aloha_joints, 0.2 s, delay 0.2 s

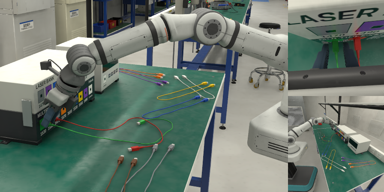R joints -54 64 45 -21 47 43, 596 639 69, 46 18 -87, 38 -92 1, 28. Torso joints 421. Base. Camera -304 1319 521, 59 -74 -32, -78 -63 3
[-0.944, 1.124, 0.784, -0.370, 0.820, 0.746, 0.26, 0.421, 0.000, 0.000, 0.000]

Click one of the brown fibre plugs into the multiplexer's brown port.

[-1.036, 1.043, 0.874, -0.508, 0.965, 1.169, 0.26, 0.421, 0.000, 0.000, 0.000]
